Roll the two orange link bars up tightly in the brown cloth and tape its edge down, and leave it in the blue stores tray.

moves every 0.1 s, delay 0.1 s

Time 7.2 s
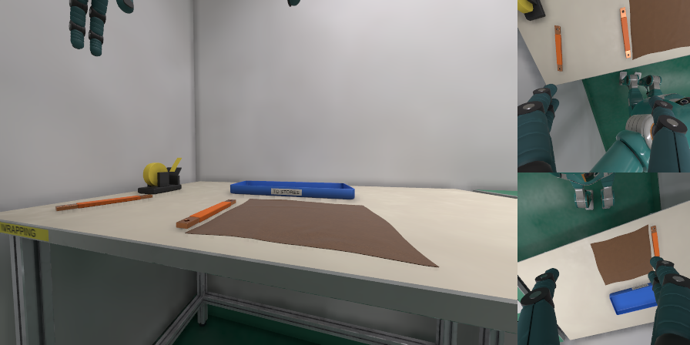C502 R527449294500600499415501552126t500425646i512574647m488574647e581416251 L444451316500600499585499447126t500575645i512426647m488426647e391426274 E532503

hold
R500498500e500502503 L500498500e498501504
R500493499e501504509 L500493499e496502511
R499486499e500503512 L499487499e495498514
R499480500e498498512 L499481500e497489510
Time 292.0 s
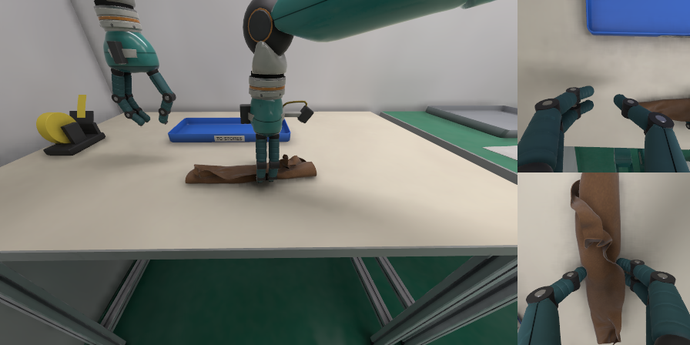C534 R503553329500600501508501400043t500467646i512526647m488528647e567476294 L441530347500600500600500498028t500523645i512478646m488478647e403453285 E500534

Rt500501499i500494499m500498499
Rt500501500
Rt500501500i500495500
Rt500501500i500495500
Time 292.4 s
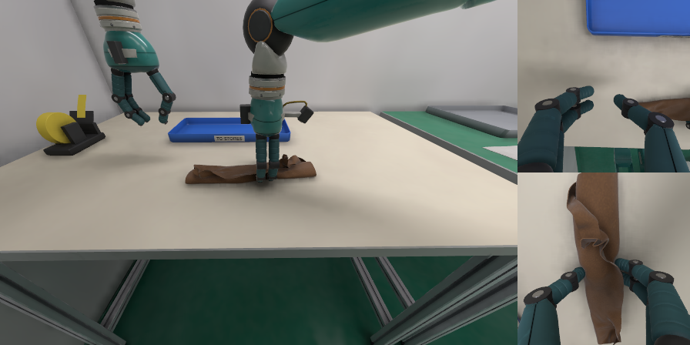C534 R503553329500600500508500400043t500465646i512523647m488527647e567476294 L441530347500600500600500498028t500523645i512478646m488478647e403453285 E500534

R500500500t500506499i500496499m500496499
R500501500t500518496i500487496m500487497
Rt500529491i500479492m500479494
Rt500533488i500476490m500477492
hold
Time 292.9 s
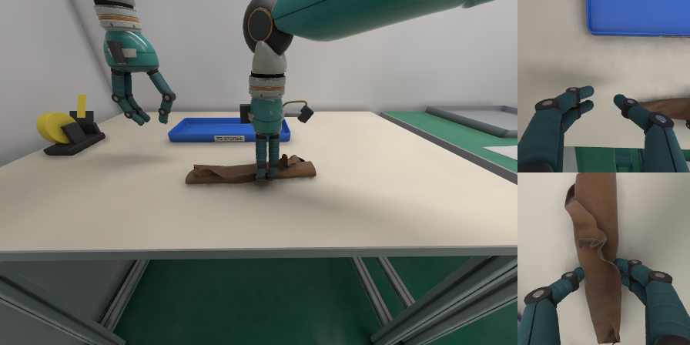C534 R503553329500600501508501400038t500467645i512521646m488524646e567476294 L441530347500600500600500498028t500523645i512478646m488478647e403453285 E500534

Ri500477491m500478492
R500503500t500522493i500481494m500481494
R501503500t500521493i500482494m500482495
Rt500522492i500481493m500481494
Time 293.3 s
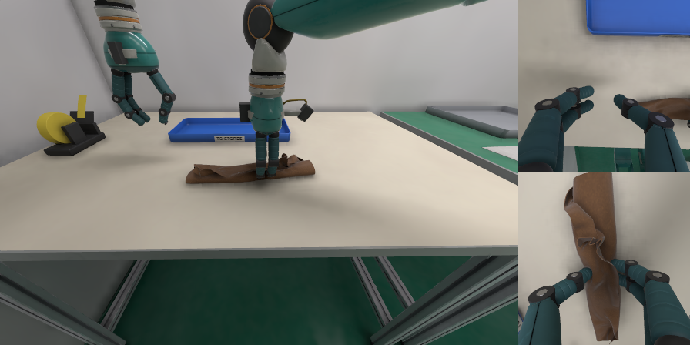C534 R503552329499600501508501400025t500475643i512517646m488519645e567476294 L441531347500600500600500498028t500523645i512478646m488478647e403453285 E500534

R501503501500500499500t500524491i500480492m500481493
hold
Rt500526490i500479491m500480492
hold
R500501500500500500500t500522492i500482493m500483494
Rt500508498i500498498m500498499
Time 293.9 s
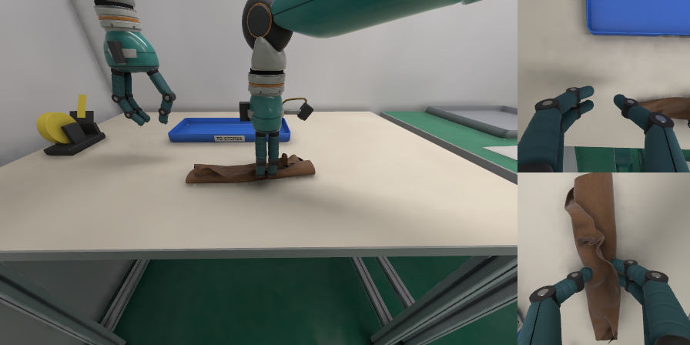C534 R503552329500600501509501400025t500475644i512517646m488519645e567476294 L441530347500600500600500498028t500523645i512478646m488478647e403453285 E500534

R501501501t500490501i500516500m500515501
R501500501t500484502i500522501m500521502
Rt500480502i500523501m500522501
R501499500t500485501i500513500m500512500
Rt500496500i500505500m500504500
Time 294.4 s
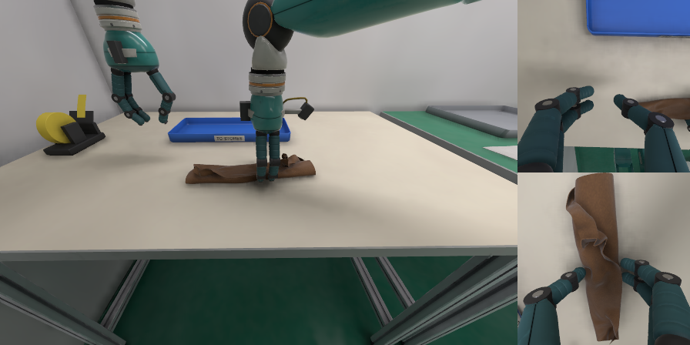C534 R504552329500600501509501400056t500462646i512535647m488536647e567476294 L441530347500600500600500498028t500523645i512478646m488478647e403453285 E500534

R500500501
R500502500499500500500
R500505499t500502500
R500505500t500501500
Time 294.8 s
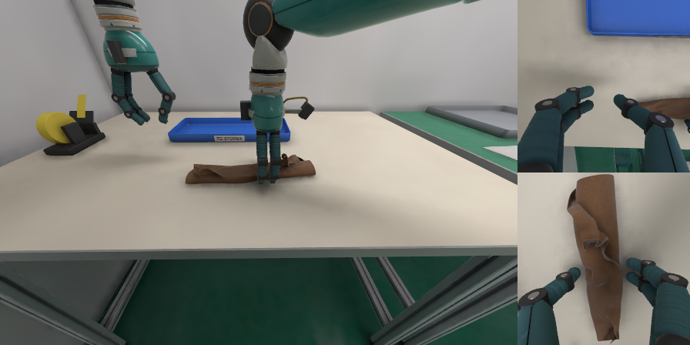C534 R504552329500600500509500400065t500458646i512540647m488540647e567476294 L441530347500600500600500498028t500523645i512478646m488478647e403453285 E500534

R500503500
hold
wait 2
R500501500
R500502500
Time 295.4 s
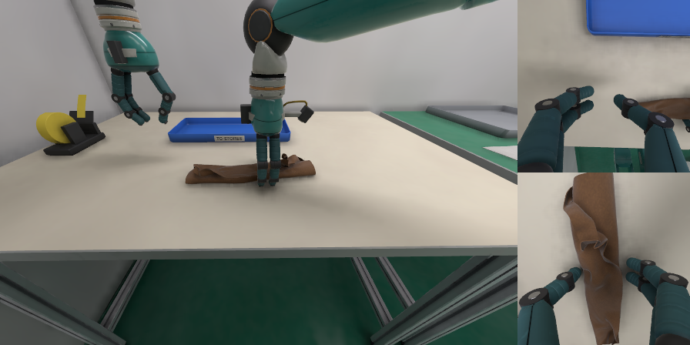C534 R504553329500600500509500400064t500458646i512540647m488540647e567477293 L441530347500600500600500498028t500523645i512478646m488478647e403453285 E500534

R500503500
R500503500
R500504500
R500505500
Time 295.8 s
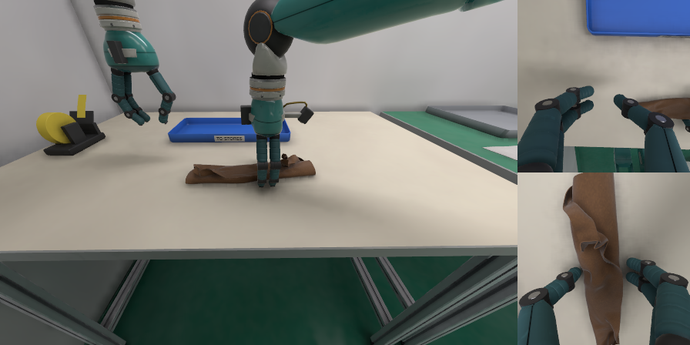C534 R504554329500600500508500400065t500458646i512540647m488540647e567477293 L441530347500600500600500498028t500523645i512478646m488478647e403453285 E500534

R500500500m500499500
hold
hold
hold
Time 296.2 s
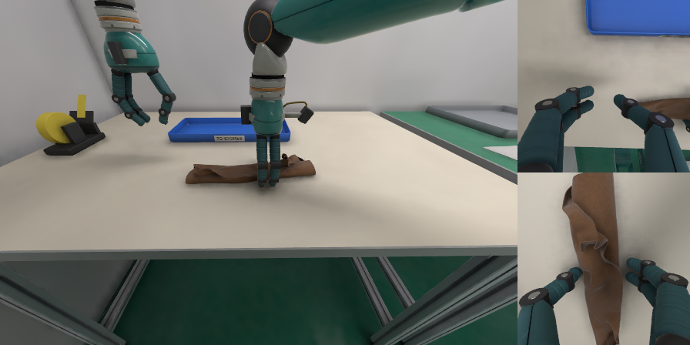C534 R504554329500600499508499400064t500458646i512540647m488540647e567477293 L441531347500600500600500498028t500523645i512478646m488478647e403453285 E500534

hold
hold
R500501500501499500500t500503500i500497500m500497500
R500501501501498500500t500505500i500495500m500495500
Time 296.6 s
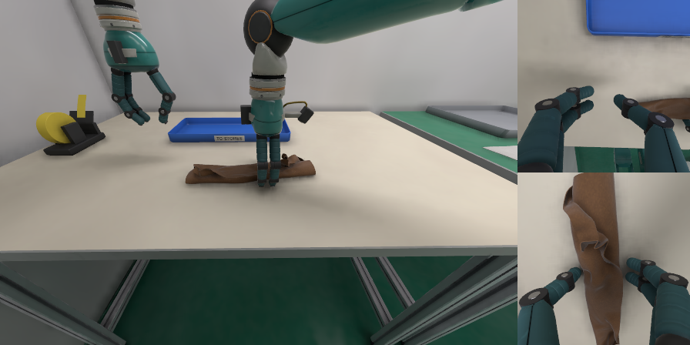C534 R504554329500600500509500400064t500459646i512540647m488540647e567477293 L441530347500600500600500498028t500523645i512478646m488478647e403453285 E500534

R500501502500497500500t500505500
Rt500505500i500495500m500495500
R500501501500498500500t500505500i500495500m500495500
R500501501501498500500t500505500i500495500m500495500
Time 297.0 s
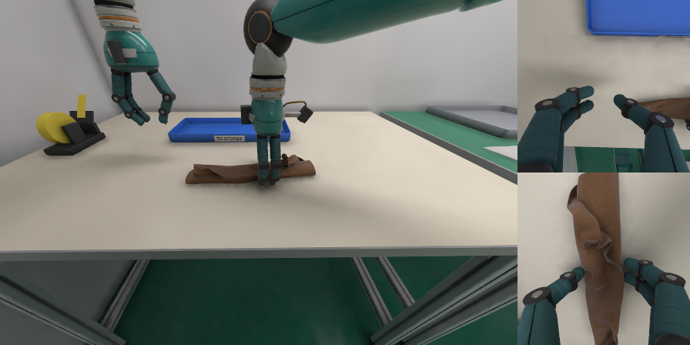C534 R504554329500600500512500401054t500464646i512536647m488535647e567477293 L441530347500600500600500498028t500523645i512478646m488478647e403453285 E500534

R500501501501498500500t500505500i500495500m500495500
Rt500506500i500495500m500495500
Rt500506500i500495500m500495500
Rt500506500i500495500m500495500
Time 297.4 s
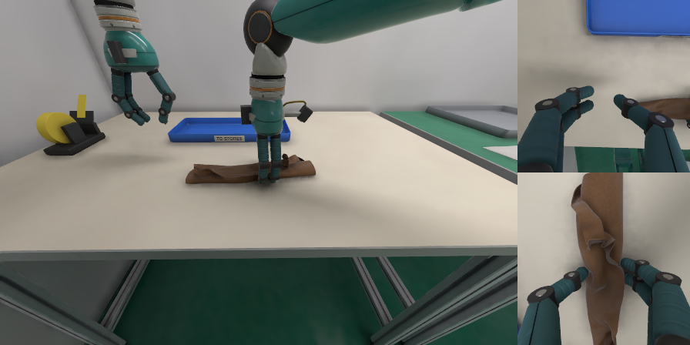C534 R504554330500600500514500401043t500470646i512531647m488531647e567477294 L441530347500600500600500498028t500523645i512478646m488478647e403453285 E500534

Rt500506500i500495500m500495500
Rt500502499i500495500m500494500
Ri500494500
hold
Rt500502499i500494499m500493499
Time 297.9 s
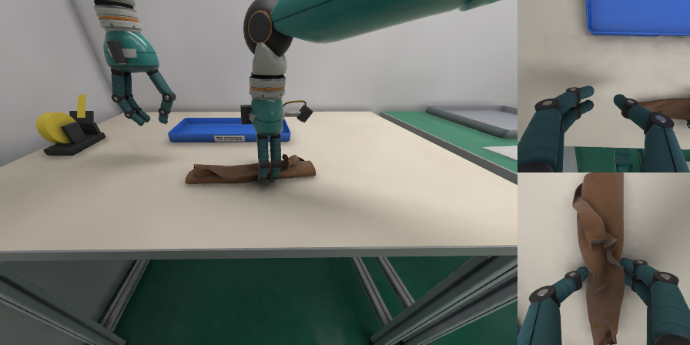C534 R504554329500600500514500401043t500469646i512529647m488529647e567477294 L441530347500600500600500498028t500523645i512478646m488478647e403453285 E500534

Rt500502499i500493499
Rt500502499m500493499
Rt500501500
Ri500494500
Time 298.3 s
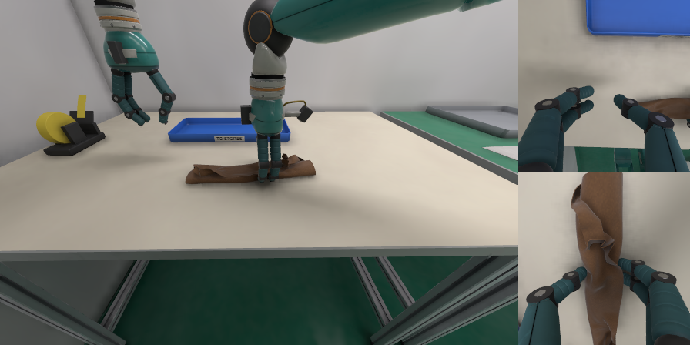C534 R504554329500600500514500401042t500467646i512527647m488527647e567477294 L441530347500600500600500498028t500523645i512478646m488478647e403453285 E500534

Rt500501500m500494500
Ri500494499
Ri500493499m500493499
Rt500502499i500493499m500493499
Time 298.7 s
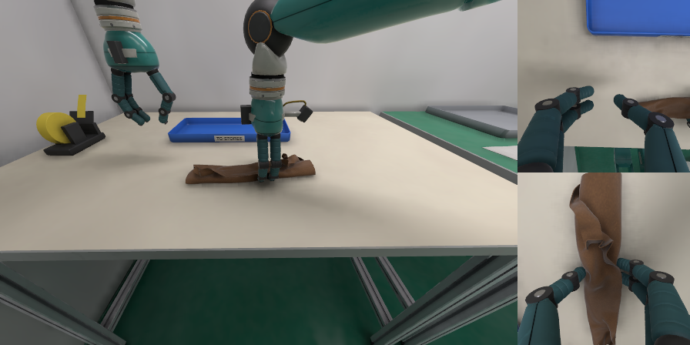C534 R504554329500600500514500401042t500465646i512525647m488525648e567477294 L441530347500600500600500498028t500523645i512478646m488478647e403453285 E500534

Rt500502499m500493499
Rt500501499i500493499m500493499
Rm500493499
Rt500501499i500493499m500493499
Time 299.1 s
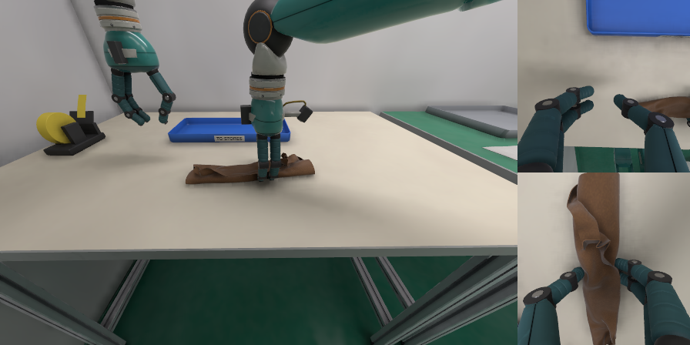C534 R504554329500600500514500401042t500463646i512522647m488524647e567477294 L441530347500600500600500498028t500523645i512478646m488478647e403453285 E500534

Rt500501500
Rt500501500i500494500m500493500
Rt500501500i500494499m500493499
Rt500501500i500493499m500493499
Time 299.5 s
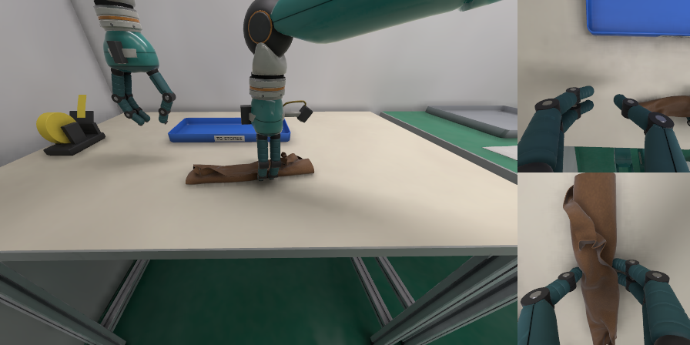C534 R504553329500600500514500401042t500460646i512519648m488521648e567477294 L441530347500600500600500498028t500523645i512478646m488478647e403453285 E500534

Rt500501500i500493499m500492499
Rt500501500i500493499
Rt500500499i500493499m500493499
Ri500492499m500492499
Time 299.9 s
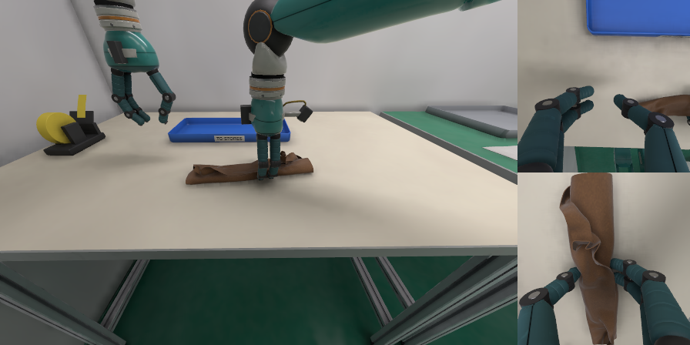C534 R504553329500600500514500401042t500458646i512516648m488518648e567477294 L441530347500600500600500498028t500523645i512478646m488478647e403453285 E500534

Rt500501500m500492499
Rt500501500i500493499m500492499
Rt500501500i500492499m500492499
Rt500501500i500492499m500491499
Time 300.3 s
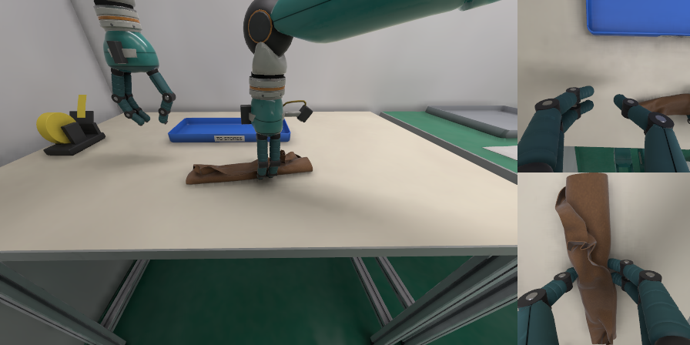C534 R504553329500600500514500401042t500454645i512513648m488515648e567477294 L441530347500600500600500498028t500523645i512478646m488478647e403453285 E500534

Rt500501500i500492499
Rt500501500i500491498m500491498
Rt500501500i500491498m500490498
Ri500491498
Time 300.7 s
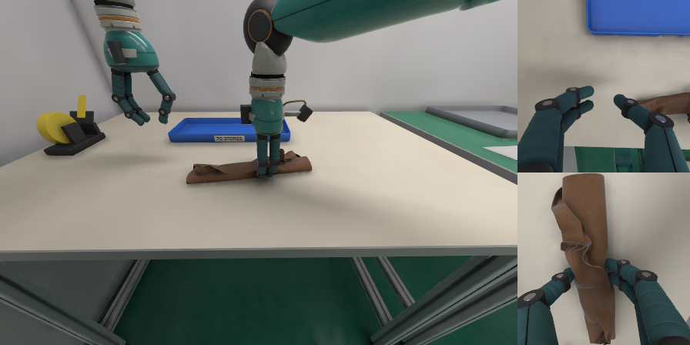C534 R504553329500600500515500401042t500451645i512509648m488511648e567477294 L441530347500600500600500498028t500523645i512478646m488478647e403453285 E500534

Rt500504500i500496498m500495498
Rt500515500i500490495m500490495
Rt500524498i500484492m500484492
Rt500529496i500481490m500480490
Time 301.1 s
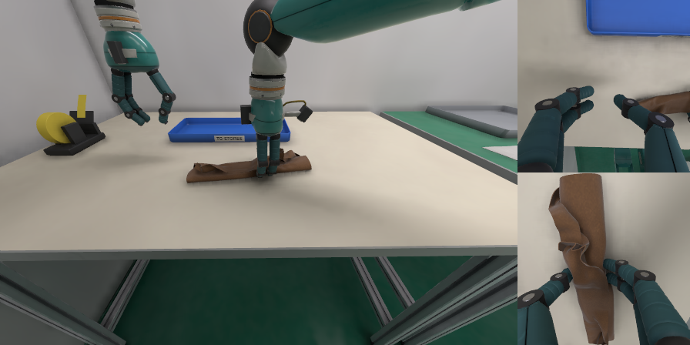C534 R504553329500600501515501401041t500450645i512507648m488509648e567477294 L441530347500600500600500498028t500523645i512478646m488478647e403453285 E500534

Rt500528497
hold
Rt500528497
hold
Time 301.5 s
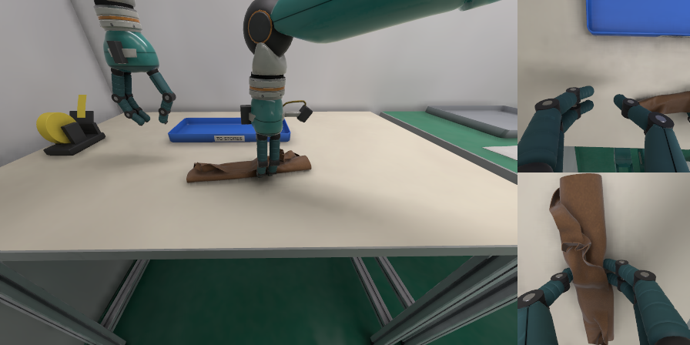C534 R504554329500600501515501401041t500450645i512507647m488509648e567477294 L441530347500600500600500498028t500523645i512478646m488478647e403453285 E500534

hold
hold
hold
hold
R501501501
R501500501
hold
R500500500
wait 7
R499500500 L499500499 B500500499
R498500499 L498500498 B501501497
R497500498500499500500 L497500496500499500500 B502502495
R496500498 L495501495500498500500 B503503493
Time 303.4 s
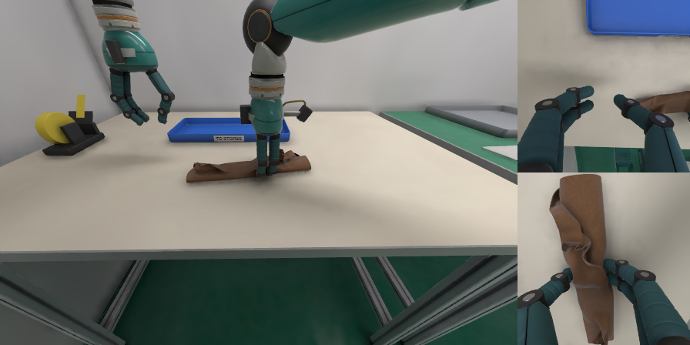C534 R504553329500600501514501401040t500450645i512507647m488509648e567477294 L441530346500600500600500498028t500523645i512478646m488478647e402452285 E500534

R495500498500498500500 L493501493500498500500 B503503491
R494500497500498500500 L492501491500498500500 B504503489
R493500495500497500500 L492500490500497500500 B505504487
R492500495500497500500 L490500489500497500500 B505505485
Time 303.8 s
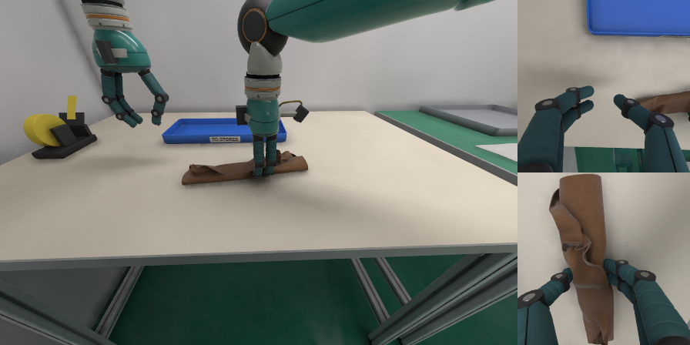C535 R505554330500600501517501402040t500450645i512507647m488509648e569478296 L442531345500600500600500501028t500523645i512478646m488478647e403453285 E500534

R491500495500497500500 L489500487500497500500 B506506483
R490500493500497500500 L488500485500496500500 B506506482
R490500493500496500500 L488500484500496500500 B507507480
R489500493500496500500 L488501483500496500500 B507507479
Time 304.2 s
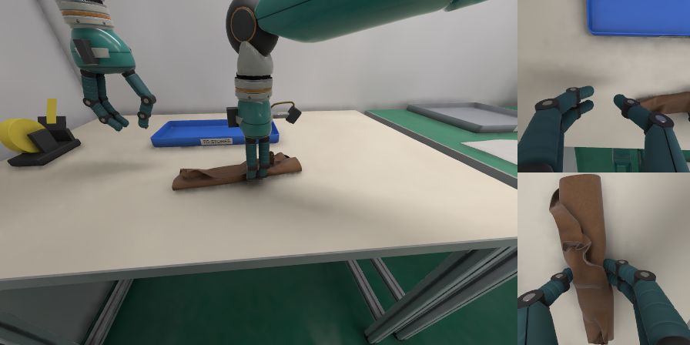C534 R498554323500600501520501402040t500450645i512507647m488509648e563477290 L434531336500600501600500505028t500523645i512478646m488478647e393451277 E500534

R489500492500496500500 L487501482500496500500 B508507478
R489500491500495500500 L487501481499495500500 B508507477
R489500491499495500500 L488500481499495500500 B508508476
R488500490499495500500 L487500480500496500500 B508508476
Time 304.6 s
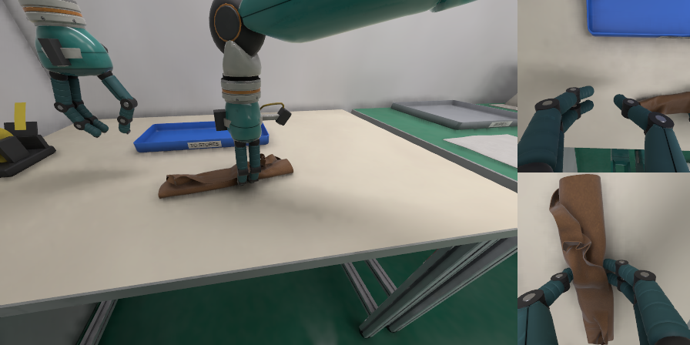C534 R495553322500600501528501404040t500450645i512507647m488509648e562477294 L431530331500600500599500512028t500523645i512478646m488478647e388449274 E500534

R488500490500496500500 L487500479500495500500 B509508476
R488500489500496500500 L488501479500495500500 B509508476
R489500490500495500500 L489501480500495500500 B509508476
R490500490500495500500 L488500480500496500500 B508508477
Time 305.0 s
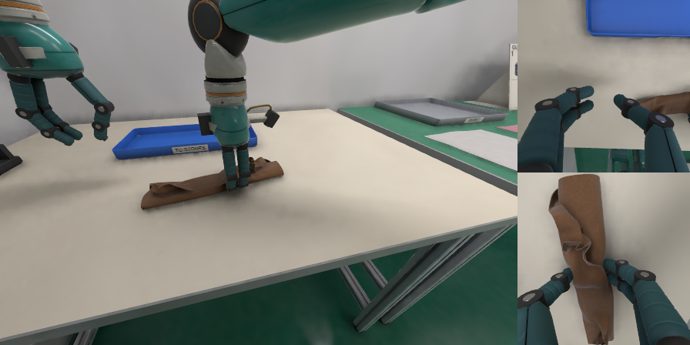C535 R486552319500600500533500406040t500450645i512507647m488509648e555477294 L422529323500600501598500518028t500523645i512478646m488478647e378446268 E500534

R490500490500496500500 L489500480499496500500e489494483 B508508477
R490500490500496500500 L490500480499495500500e491495485 B508507478
R491501491500496500500 L491500482500496500500e490495483 B507507479
R492501491500496500500 L492500482500496500500 B507507480
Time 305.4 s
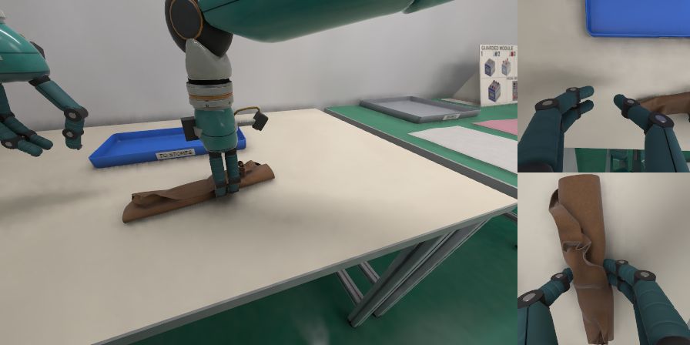C534 R489553312500600500540500409040t500450645i512507647m488509648e559477291 L424530311500600500597500526028t500523645i512478646m488478647e379444258 E500534

R493500491500496500500 L493499483500496500500 B507506481
R493500492500497500500 L493501485500497500500 B506505483
R494500493500497500500m500481491 L495501487500497500500 B505505485
R496500494 L496500487 B505505487
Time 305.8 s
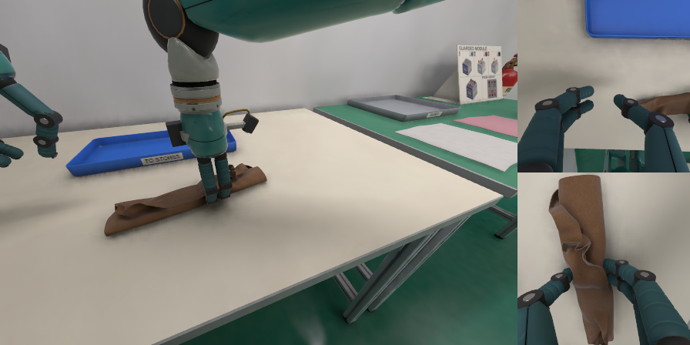C534 R480551307500600501545501411040t500450645i512507647m488509647e552476290 L416528303500600500595500530028t500523645i512478646m488478647e371442250 E500534

R496500495500498499500 L495500489500498500500 B504504488
R496501496 L496500491500498500500 B503503490
R498500497500499500500 L498500493499498500500 B502502493
R499500497500499500500e499497500 L499500495 B502502495
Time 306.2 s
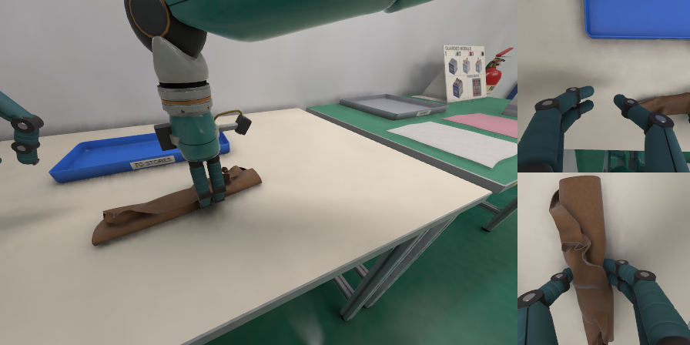C534 R478552310500600501548501413040t500450645i512507647m488509647e549477295 L413529303500600501594500534028t500523645i512478646m488478647e369443250 E500534

Re499497500 L499500498
L499500499
hold
hold
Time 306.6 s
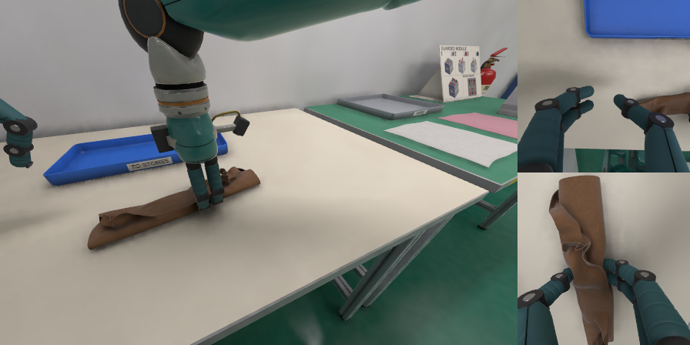C534 R477552309501600501550501413040t500450645i512507647m488509647e549476295 L412529301500600500594500535028t500523645i512478646m488478647e368443248 E500534

hold
hold
L500500500
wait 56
E504500
E524500
E553500
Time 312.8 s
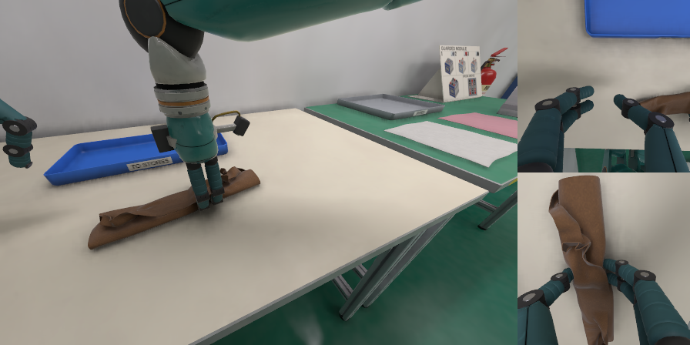C534 R477552309500600501550501413040t500450645i512507647m488509647e548476295 L412529301500600500594500535028t500523645i512478646m488478647e368443249 E501534

E580500
E591500
E578500
E549500
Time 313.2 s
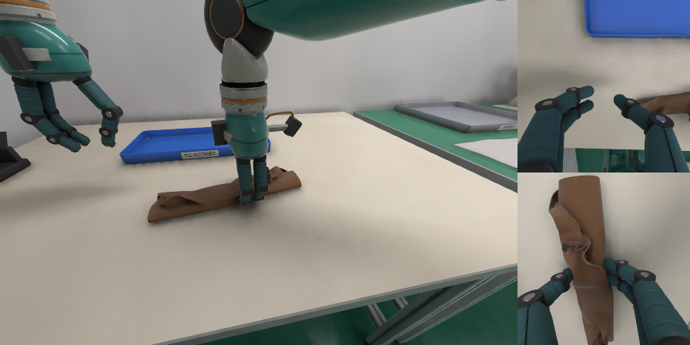C534 R495551309501600501529501404040t500450645i512507647m488509647e561475280 L430528317500600500599500514028t500523645i512478646m488478647e375442275 E519534

hold
hold
hold
hold
